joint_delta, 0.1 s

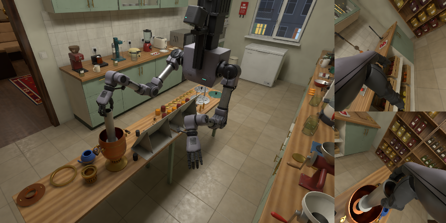R joints 52 2 76 10 -93 -13, 693 -259 473, 0 -2 -100, 96 27 0, 47, tips 16 14 124, 23 76 125, 5 77 125, -12 43 55, -28 40 51. L joints 14 5 112 153 88 -158, 539 286 319, 4 25 -97, -83 -53 -17, 96, tips 15 12 123, 26 -105 124, 5 -106 125, -16 -106 122, -40 -102 103. Torso joints 610. Base. Camera 1188 607 1117, -65 -52 -55, -64 77 4

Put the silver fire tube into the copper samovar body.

R471501490500539494485t503530493i499484497m500486496r500500500l500500500 L500500499500499500500 B500500500
